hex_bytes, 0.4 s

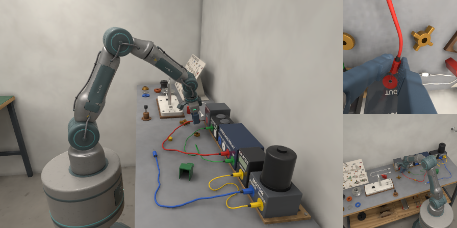R 132 538 1169, 20 93 31, -14 -29 95, 15. Base. Camera 586, 0 40 92, 100 0 0

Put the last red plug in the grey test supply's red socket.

796818821800800800FFF800800800
